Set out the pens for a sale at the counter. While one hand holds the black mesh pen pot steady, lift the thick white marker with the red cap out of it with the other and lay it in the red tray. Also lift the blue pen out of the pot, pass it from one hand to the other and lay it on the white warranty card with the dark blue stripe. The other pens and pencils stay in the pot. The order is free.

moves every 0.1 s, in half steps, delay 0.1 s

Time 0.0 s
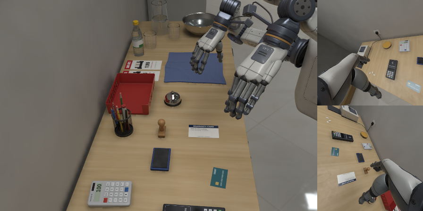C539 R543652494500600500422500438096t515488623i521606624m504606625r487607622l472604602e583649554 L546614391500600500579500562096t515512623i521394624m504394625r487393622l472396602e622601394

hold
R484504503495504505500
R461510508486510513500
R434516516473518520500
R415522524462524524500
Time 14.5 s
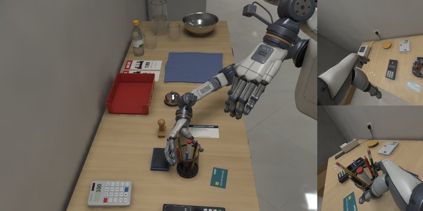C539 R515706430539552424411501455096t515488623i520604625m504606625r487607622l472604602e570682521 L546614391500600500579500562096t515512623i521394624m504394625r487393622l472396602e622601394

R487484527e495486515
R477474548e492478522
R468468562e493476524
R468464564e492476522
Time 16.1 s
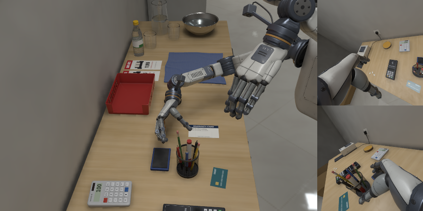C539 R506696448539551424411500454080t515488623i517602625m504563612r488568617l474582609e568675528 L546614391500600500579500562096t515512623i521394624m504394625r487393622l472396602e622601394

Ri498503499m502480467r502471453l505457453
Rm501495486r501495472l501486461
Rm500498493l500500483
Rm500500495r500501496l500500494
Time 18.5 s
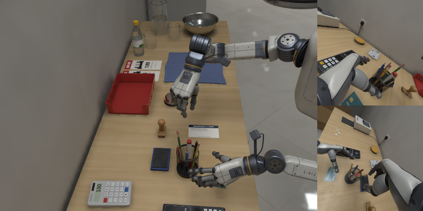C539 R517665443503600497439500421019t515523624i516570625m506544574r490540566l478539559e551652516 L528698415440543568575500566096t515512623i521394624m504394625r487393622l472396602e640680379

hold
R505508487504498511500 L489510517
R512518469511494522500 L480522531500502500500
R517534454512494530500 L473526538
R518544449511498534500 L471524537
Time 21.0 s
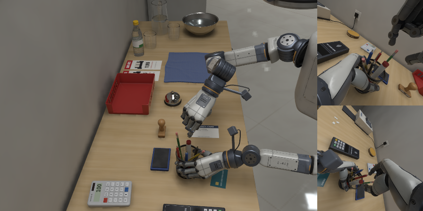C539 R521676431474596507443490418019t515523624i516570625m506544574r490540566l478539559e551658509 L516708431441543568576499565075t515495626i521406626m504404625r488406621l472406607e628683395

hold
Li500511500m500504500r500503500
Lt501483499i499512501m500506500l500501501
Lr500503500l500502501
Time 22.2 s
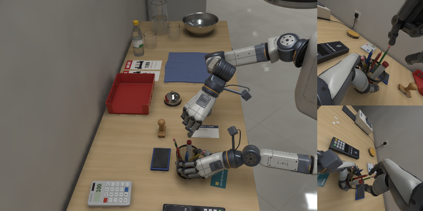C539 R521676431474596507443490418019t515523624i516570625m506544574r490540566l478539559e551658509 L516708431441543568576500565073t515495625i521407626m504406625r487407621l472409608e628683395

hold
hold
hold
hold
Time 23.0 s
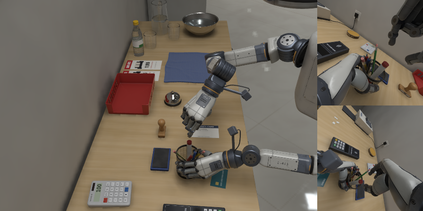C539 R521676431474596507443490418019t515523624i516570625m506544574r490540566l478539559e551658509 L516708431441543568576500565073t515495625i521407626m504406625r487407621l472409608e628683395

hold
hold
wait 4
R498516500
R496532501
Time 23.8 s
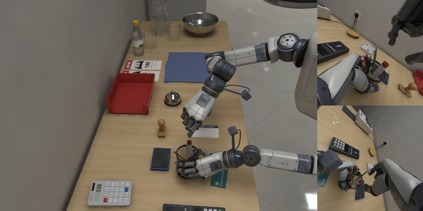C539 R521676430474596507443490418019t515523624i516570625m506544574r490540566l478539559e551659510 L516708431441543568576500565073t515495625i521407626m504406625r487407621l472409608e628683395

R494538501
R494538501
R494538501
R494536501
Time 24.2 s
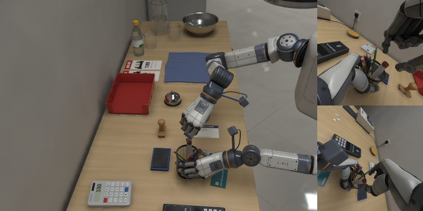C539 R520685431474596507443490418019t515523624i516570625m506544574r490540566l478539559e552662511 L516708431441543568576500565073t515495625i521407626m504406625r487407621l472409608e628683395

R495534503
R496528503 Lt502481499i500512500r500503500
R498516500
hold
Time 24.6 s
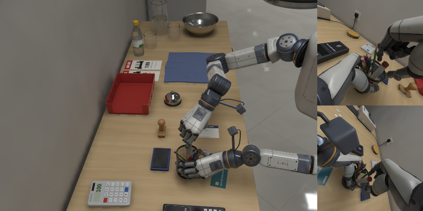C539 R519691431474596507443490418019t515523624i516570625m506544574r490540566l478539559e554664513 L516708431441543568576500565073t515495625i521408626m504406625r487408621l472409608e628683395

hold
R500500500t500505500i500495500
hold
Rt500505500i500495500
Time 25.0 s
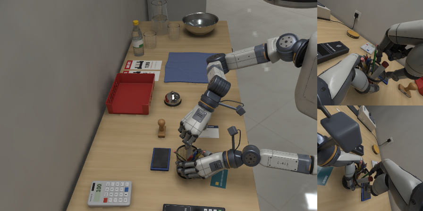C539 R519692431474596507443490418014t515527624i516567626m506544574r490540566l478539559e554664513 L516708431441543568576500565073t515495625i521408625m504406625r487408621l472409608e628683395

Rt500504500i500495500
Rt500504500i500495500
Rt500504500i500494500
Rt499504500i500494500
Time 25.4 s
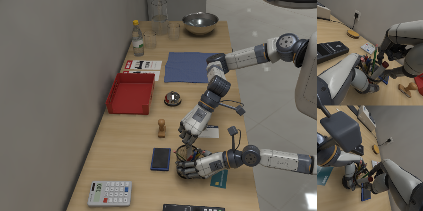C539 R519692431474596507443490418007t515531624i516562626m506544574r490540566l478539559e554664513 L516708431441543568576500565073t515495625i521408625m504406625r487408621l472409608e628683395

Rt500504500i500496500
Rt500505498i501494498
Rt501512496i502488495m500500497r500500497l501500498
R500498500t502517494i503483493
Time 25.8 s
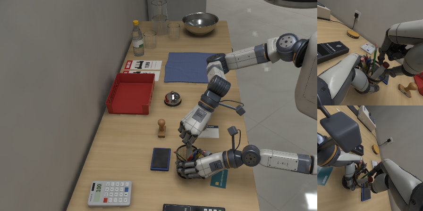C539 R519692431474596507443490418005t515532624i516559625m506544574r490540565l478539559e554664513 L516708431441543568576500565073t515495625i521408625m504406625r487408621l472409608e628683395

R500480500m500500497r500500497l501501497
R500458500498500500500t502518494m500500497r500500497l501500497
R500438500498500498500m500500497
R497428505495502495500m500500497r500500497l500500498
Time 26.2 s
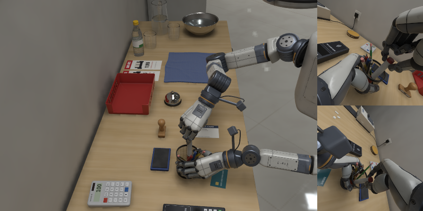C539 R519684431474596506443490418004t515533624i516558625m506544569r490540561l479539555e552661512 L516708431441543568576499565073t515495625i521408625m504406625r487408621l472409608e628683395

R491422508493502493500
R489426515490502492500m500500497r500501497l500500498
R487432517490504490500
R485442517490504490500m500500497r500501498l500501498
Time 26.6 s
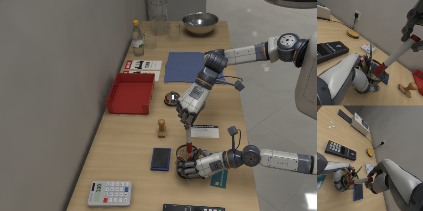C539 R517668434480598500440488421004t515533624i516558625m506544566r490540558l479540553e550655511 L516708431441543568576500565073t515495625i521408625m504406625r487408621l472409608e628683395

R490466510
R497488505t503517494m500500497r500501498
hold
Rm500501498r500501499l500501499
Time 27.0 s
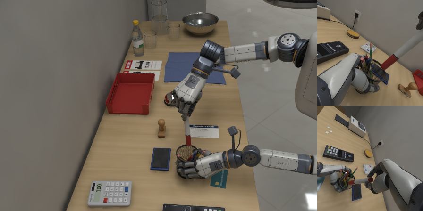C539 R515663435482598498440487421004t515533624i516558625m507544563r490541557l478541552e550654512 L516708431441543568576500565073t516495625i521408625m504406625r487408621l472409608e628683395

R498498502498502500500
R490486519496506501500r499502499
R479470539494512501500
R468460562490522502500e509476543
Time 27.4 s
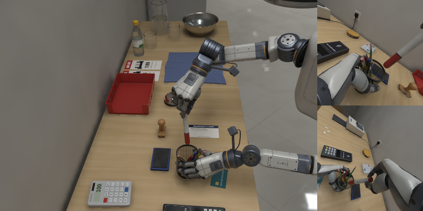C539 R513660439482598496436485425004t515533624i516559625m507545563r490543556l478542551e551653515 L516708431441543568576499565073t516495625i521408625m504406625r487408621l472409608e628683395

R460460582486532503500 Lt500481500
R453464600482540502500
R449472609480546500500
R444482614480548500500
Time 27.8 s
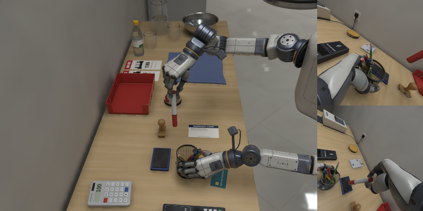C539 R503652460478597489417476449004t515533624i516559625m507545563r490543556l478542551e556648530 L516708431441543568576499565073t515495625i521408625m504406625r487408621l472409608e628683395

R444490614480548500500
R444498614478550501500
R444506614477550499500
R443514612479550496500
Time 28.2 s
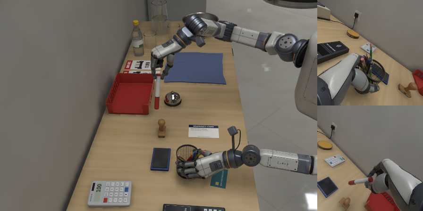C539 R490651484474595481405471487004t515533624i516559625m507545563r490543556l478542551e568637545 L516708431441543568576499565073t515495625i521408625m504406625r487408621l472409608e628683395

R443524608480548494500
R441532608480548494500
R442538606482546493500
R443546602484544491500
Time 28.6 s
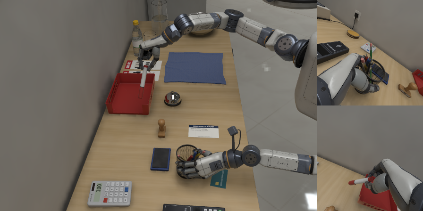C539 R477658508471593477406477525004t515533624i516559625m507545563r490543556l478542551e572632548 L516708431441543568576499565073t515495625i521408625m504406625r487408621l472409608e628683395

R442554596486542491500
R442564594488540490500
R446572587488538490500e459554461
R452578573492534489500e457548450
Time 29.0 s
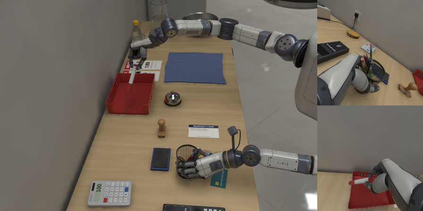C539 R464670529470592475417488555004t515533624i516559625m507545563r490543556l478542551e565642542 L516708431441544568576499565073t515495625i521408625m504406625r487408621l472409608e628683395

R459576559494526491500e458542443
R472566541496516493500
R483552524499510496500
R491530508
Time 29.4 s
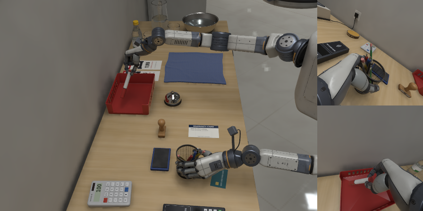C539 R458684540472593476426495567004t515533624i516559625m507545563r490543556l478542551e558649531 L516708431441543568576499565073t515495625i521408625m504406625r487408621l472409608e628683395

R496510499
R500502498
hold
hold
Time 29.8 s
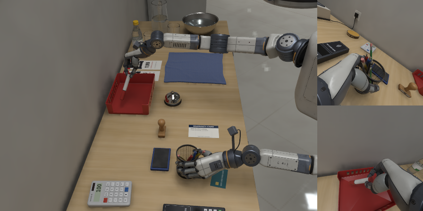C539 R457686540471593476426494567004t515533624i516559625m507545563r490543556l478542551e557649531 L516708431441543568576499565073t515495625i521408625m504406625r487408621l472409608e628683395

R500524500
R500548502
R506554507
R513552516500502500500
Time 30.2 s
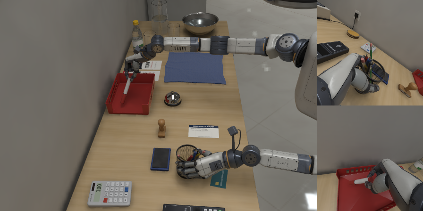C539 R458694540472593476426494567004t515533624i516559625m507545563r490543556l478542551e558652531 L516708431441543568576499565073t515495625i521408625m504406625r487408621l472409608e628683395

R519546525
R523544530
R523548530
R519554525
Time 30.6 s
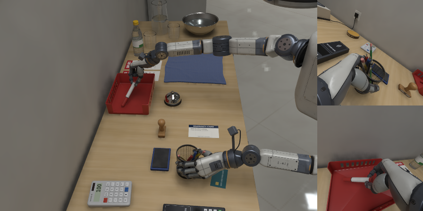C539 R462704546471593476426494567004t516533624i516559625m507545563r490543556l478542551e562654535 L516708431441543568576499565073t515495625i521408625m504406625r487408621l472409608e628683395

R516556519
R513558512
R508552509t500508498
R505542503
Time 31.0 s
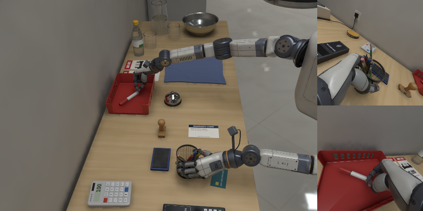C539 R465716549471593476426495567000t517541622i517551623m507545562r490543556l478542551e563659534 L516708431441543568576499565073t515495625i521408625m504406625r487408621l472409608e628683395

R502522500t499502499i500498499m500500502r500499502l500499501
R500508500t499491501i499510502m500499507r500499503l501497503
Rt499484502i498517502m500497508r500498508l501498507
Rt499484502i498517502m500499508r500499505
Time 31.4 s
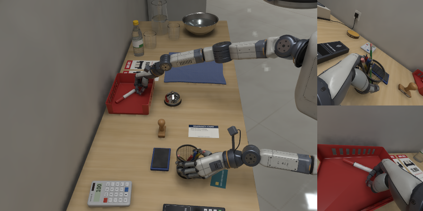C539 R465719549471593476426494567003t516534623i516559624m507544568r490542559l478539554e562661533 L516708431441543568576499565073t515495625i521408625m504406625r487408621l472409608e628683395

Rm500500505
Rr500500502l500500502
Rm499500502
R500496500t499498501r500500502 Lt501485500i500509501m500503500r501502500
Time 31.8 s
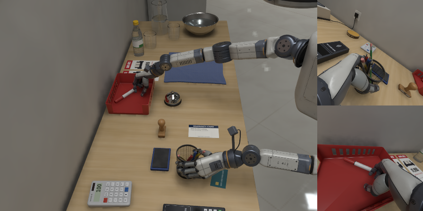C539 R465719549471593476426494567017t515524624i515570625m507543573r490541564l478539559e562660533 L516708431441543568576499565073t515495625i521408625m504406625r487408621l472409608e628683395

R500478500t499498501r500500502l501500501 Lt500495500i500503500m500501500r500501500
R500458502 Lt500501500i500499500m500499500r500499500l500499500
R500438502t500501500r500499501 Lt500503500i500497500m500497500r500497500l500497499
R498428500r500499501 Lt500505500i500495500m500495500r500495500l500495498
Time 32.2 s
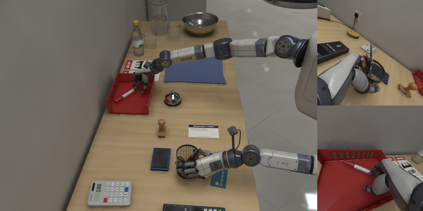C539 R465711549471593477426494567019t515523625i515570625m506543574r490541566l479539560e564656537 L516708431441543568576499565077t515498625i521406625m504405625r487407621l472407608e628683395

R498432500 Lt500514498i500487498m500488500r500488500l501491496
R500444500 L504498497i500489499m500490500r500491500
R502468500 L515490483i500493499m500494500l500493496
L529480463r500496500l499495497
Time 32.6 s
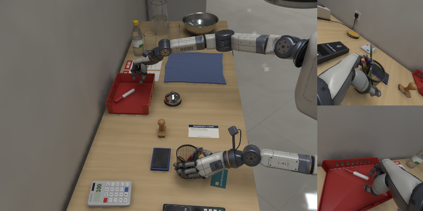C539 R465699549472593477426494567018t515523625i515570625m506543574r490540566l479539560e565650540 L518707429441543568576499565096t515511623i521394624m504394626r487396621l473399604e630683393

L542470448
L550468445
R500500500 L547470449
L535476462500502502500e533482454
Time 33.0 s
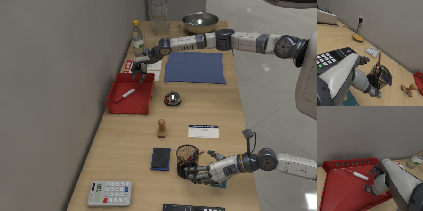C539 R465699549472593476426494567018t515523625i515570625m506543574r490540566l479539560e565650540 L528700418441544568575499566096t515512623i521394624m504394626r487393621l472399604e639682381

L518486480t500501500
L505496493
hold
hold
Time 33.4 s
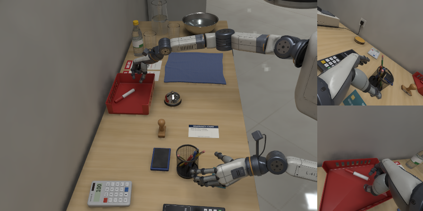C539 R465699549472593476426494567018t515523625i515570625m506543574r490540566l479539560e565650540 L530699415441543569576500565096t515513623i521394624m504394626r487393621l472399604e642680377

hold
Li499500500m500507500r500502501
Li497500500m500530495r500522501l500503502
Li495500500m501554475r501554486l503535504
Lm502552459r502561460l506559485
Li497501500m502532456r502542447l506556458
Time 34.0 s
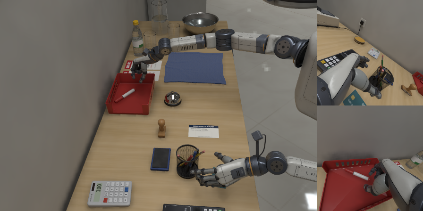C539 R465699549472593476426494567018t515523625i515570625m506543574r490540566l479539560e565650540 L530699415441543569576500565082t515513623i517394624m504437612r488432617l474419610e642680378

Lr502515459l501528455
Lr501502481l502504470
Lm500500496l501498490
L502498500498500500500t500495501i500505501r500500498l501499496
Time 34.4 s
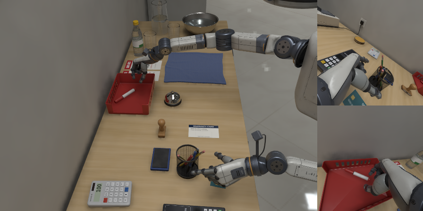C539 R465699549472593476426494567018t515523625i515570625m506543574r490540566l479539560e565650540 L530699415441543569576500565071t515513623i515396624m506457576r490460567l478461562e642680378

L505488495489504508500t500488501i500512501
L510476488479508517500t500487501i500512500
L511468483466514523500t500487500i500507499
L513462485455518530500t500487500i500509499
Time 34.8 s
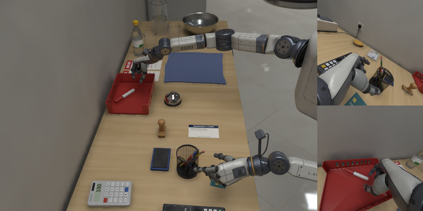C539 R465699549472593476426494567018t515523625i515570625m506543574r490540566l479539560e565650540 L531695413441546566578513561053t515500624i515409626m506456574r490460566l479461560e644678375

L514462487449520531500t500487500i500513500
L512462489445520530500t500487500i500513500
L509464492442520526500t500488500i500512500
L505464497441522522500t500490500i500512500
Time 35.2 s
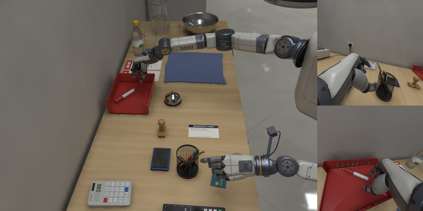C539 R465699549472593476426494567018t515523625i515570625m506543574r490540566l479539560e565650540 L534688410438556555578551536031t515485624i515422625m506456574r490460566l479461560e646673369

L502464502440524516500t500491500i500512500
L501468504439524513500t500492500i500505500
L498470511439526511500t500496500i500505500
L493472516440528504500t500497499i500505499l500500499
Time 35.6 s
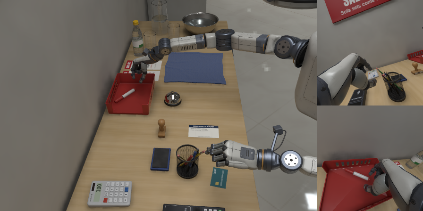C539 R465699549472593476426494567018t515523625i515570625m506543574r490540566l479539560e565650540 L535681410438569537573568493015t515474624i515433625m506456574r490460566l479461560e642655363

L488476523443530500500t500497500i500502500l501500500
L485480528444534495500t500495499i500505499
L482484532447538489500t501488497i501511497m500500497r500500497l500500498
L478488533450540486500t500499500i500502500m501500500r500500499l499500500e434386577
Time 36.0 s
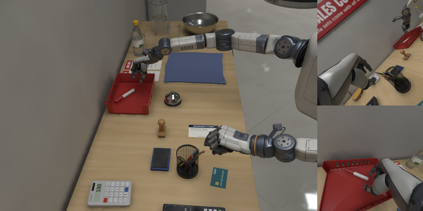C539 R465699549472593477426494567018t515523625i515570625m506543574r490540566l479539560e565650540 L532677414446582518565555448008t515470624i516438625m506456574r490460566l479461560e630627369

L477496535456542483500i499496501m500500501r500500501l500500501e436428585
L476502533463540481500i499492502r500500502l500500501
L477508529474534485500t500503501
L484514522483526487500e459524547
